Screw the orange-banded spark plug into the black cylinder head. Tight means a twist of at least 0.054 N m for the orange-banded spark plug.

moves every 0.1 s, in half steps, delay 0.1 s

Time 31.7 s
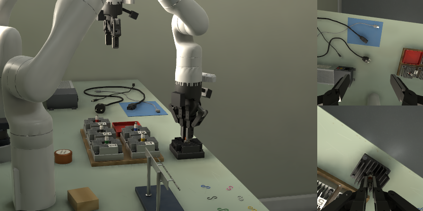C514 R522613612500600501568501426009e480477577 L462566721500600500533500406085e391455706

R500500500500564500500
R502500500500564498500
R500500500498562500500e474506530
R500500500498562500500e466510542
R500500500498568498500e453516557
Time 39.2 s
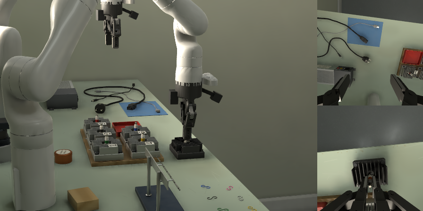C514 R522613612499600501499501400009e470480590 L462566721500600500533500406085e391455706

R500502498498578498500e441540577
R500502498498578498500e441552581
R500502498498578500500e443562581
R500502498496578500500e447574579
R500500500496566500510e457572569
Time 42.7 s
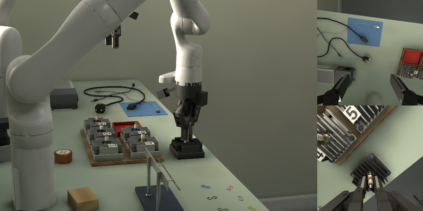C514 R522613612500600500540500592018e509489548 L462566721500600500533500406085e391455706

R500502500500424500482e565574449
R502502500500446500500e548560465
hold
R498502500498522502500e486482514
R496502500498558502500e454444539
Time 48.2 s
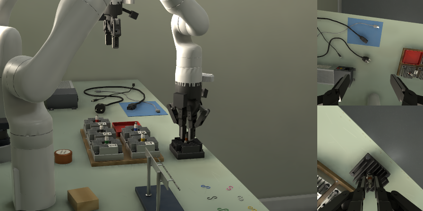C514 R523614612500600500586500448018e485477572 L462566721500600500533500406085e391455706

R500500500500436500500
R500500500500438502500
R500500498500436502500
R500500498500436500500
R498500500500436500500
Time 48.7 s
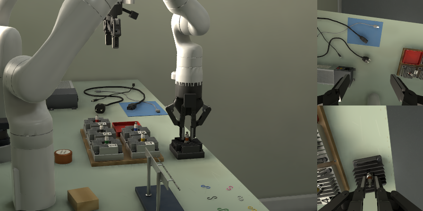C514 R523613612500600500600500508018e490478567 L462566721500600500533500406085e391455706

R498502500500438500500
R502502500500438500500e538516466
R500500502500434502500e553526449
R502500500500430502500e561534443
R500500500500426500500e565544441
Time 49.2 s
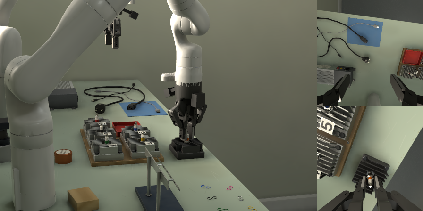C514 R522613612500600500576500565018e499482558 L462566721500600500533500406085e391455706

R500502500500424500500e567554441
R500500500500426502500e567564445
R500502500500426502500e565574449
R500502500500432500482e558576459
R500502500500462500500e536550478
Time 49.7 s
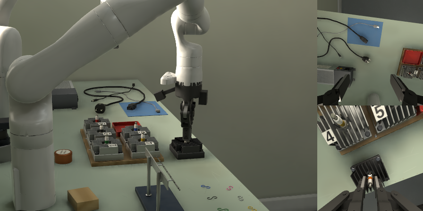C514 R523613612500600500507500600018e520501540 L462566721500600500533500406085e391455706

R500502500500498500500e506510500
R498504500498534500500e476466522
R496504500498562500500e450436543
R496504500498574500500e439428553
R496504500498576500500e435434559
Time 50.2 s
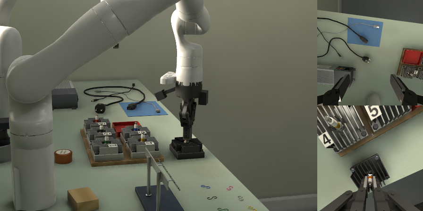C514 R523613612500600500541500591009e512492546 L462566721500600500533500406085e391455706

R498504500500576500500e433442561
R498504500500574500500e433452563
R498504500498574498500e435462565
R498504500498574498500e437470565
R498504500498572498500e439478565
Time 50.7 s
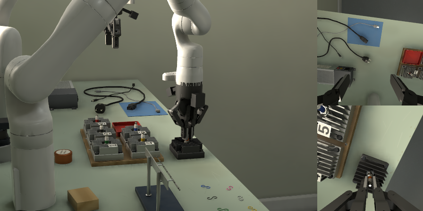C514 R523613612499600500588500548009e498481558 L462566721500600500533500406085e391455706

R498504502498570498500e449486555
R500502502498566500500e466494540
R500502502498564500500
R500502502500564498500
R500502502500564498500
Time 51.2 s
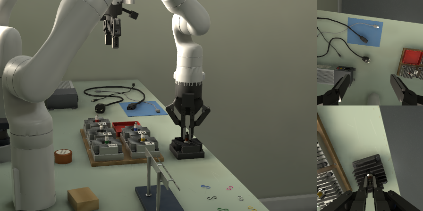C514 R522613612499600500599501485009e487478570 L462566721500600500533500406085e391455706

R500502502500564500500
R502502502500564500500
R502502502498564500500
R502502502500564498500
R502502502500564498500
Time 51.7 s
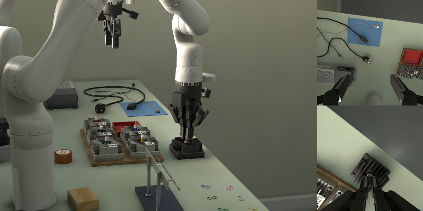C514 R522613612500600500567501426009e481477576 L462566721500600500533500406085e391455706

R502502500500566500500
R502502500500564498500
R502502500498564498500
R502502500498564500500e472508536
R502502500500566500500e459514552
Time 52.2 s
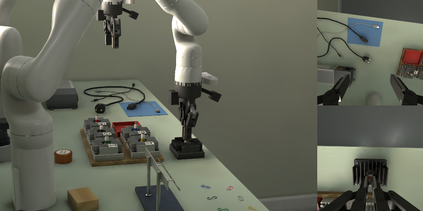C514 R522613612500600500511500401009e475478583 L462566721500600500533500406085e391455706

R502502498498572500500e449522565
R502502498498576500500e445532573
R502502498498578498500e441540577
R502502498496578498500e441552581
R502502498496580498500e441564583
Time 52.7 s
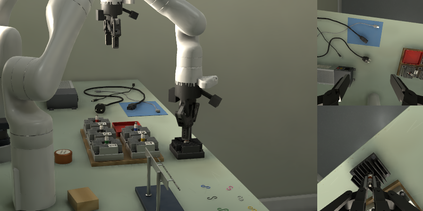C514 R522613612499600501449501414009e463484597 L462566721500600500533500406085e391455706

R502502498498566498510e453562571
R502502498498532498509e474538538
R502502498498492500500e500502502
R498502500498452500500e526464462
R500500498498430500500e545442433
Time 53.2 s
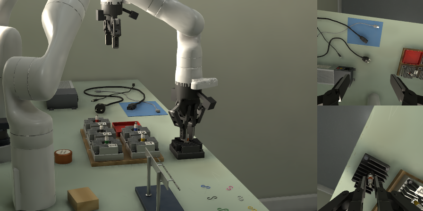C514 R523614612500600500432500426018e457491606 L462566721500600500533500406085e391455706

R498498502500422500500e553444425
R498498500500420500500e553454425
R500498500500422500500e555462427
R500498500500426500500e553472431
R500498500502432500500e549480437
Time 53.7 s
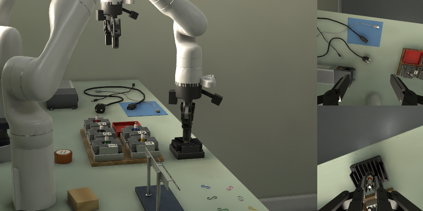C514 R522614612500600500494500400018e469481590 L462566721500600500533500406085e391455706

R500498502502436500500e547486443
R500500500500436500500e537494456
R500498500500436500500
R500500500500438500500
R500500500500438500500
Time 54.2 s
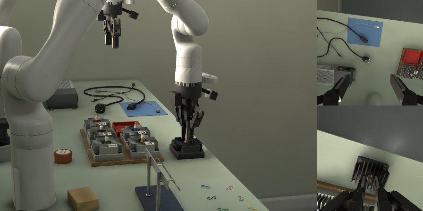C514 R523614612500600500554500416018e480477577 L462566721500600500533500406085e391455706

R500500500500436502500
R500500500500436502500
R500502498500436500500
R498502498500438500500
R498500500500438502500
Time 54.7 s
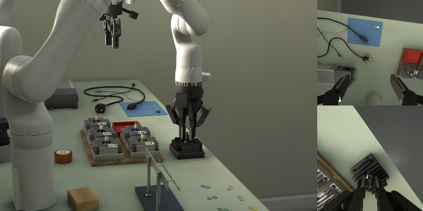C514 R523614612500600500593500463018e485478572 L462566721500600500533500406085e391455706

R500500500500436502500
R502500500500436500500
R500502500502438500500
R498500500502436500500
R500502498500436500500
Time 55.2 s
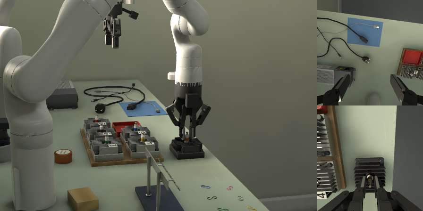C514 R523614612500600500597500524018e491478566 L462566721500600500533500406085e391455706

R500500502500436502500
R500500500500436502500e534516470
R500500500500432500500e549524453
R498502500500426500500e561536445
R500500498500424500500e565546441
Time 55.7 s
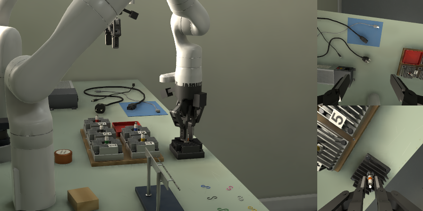C514 R522614612500600500563500578018e499482558 L462566721500600500533500406085e391455706

R502500500500424500500e569558441
R500502500500422500500e571570445
R500502500500438500482e556562459
R502502500e528534482
R500502500498514502500e494494510
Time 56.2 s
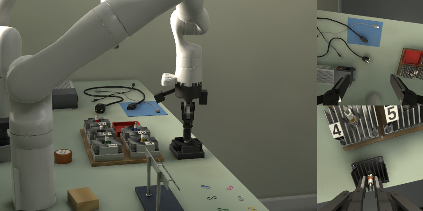C514 R523614612500600500503500600018e516497542 L462566721500600500533500406085e391455706

R498502500498550502500e460454534
R498502498498574500500e437434553
R498502498498580500500e431436561
R498502500498578498500e431448563
R498502500498574498500e433458563
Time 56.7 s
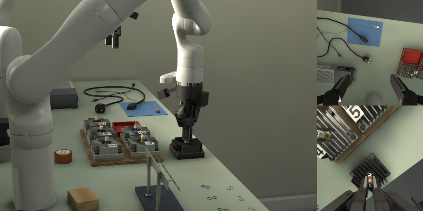C514 R523614612499600500555500583009e506487551 L462566721500600500533500406085e391455706

R498502500498572498500e437466563
R498500500498568498500e443476559
R500500500498564498500e457486547
R500500500500564500500e470492532
R500500500500564500500e478494524
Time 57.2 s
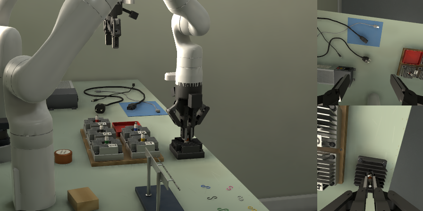C514 R523614612499600501597500525009e490478567 L462566721500600500533500406085e391455706

R500500500498562498500e480496522
R500500500498562500500e482498520
R500500500500564500500
R500500500500564498500
R500500500498564500500
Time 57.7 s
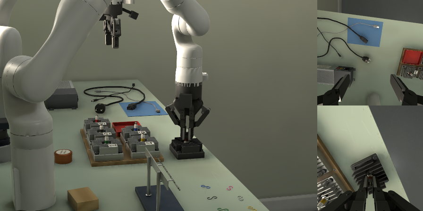C514 R522614612500600500595500470009e485477571 L462566721500600500533500406085e391455706

R500500500500564500500
R500500500500564498500
R502500500498562500500
R502500500498562500500
R502500500500564498500
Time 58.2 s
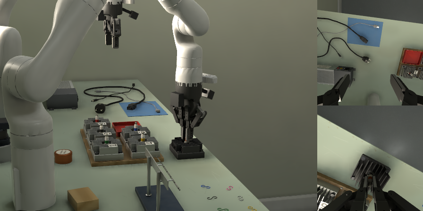C514 R522614612499600500560501420009e481477577 L462566721500600500533500406085e391455706

R502500500500564498500
R502500500498564500500
R502500500498564500500
R502500500498566498500e464508540
R500500498498572498500e449518561
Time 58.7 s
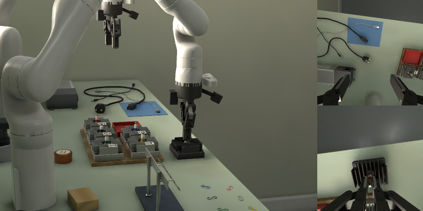C514 R522614612499600500502500400009e476478582 L462566721500600500533500406085e391455706

R500500498498574498500e441526573
R500500498498576498500e439536577
R502500498498578500500e441548579
R502500498498580500500e441560581
R502500498496560498500e453552565
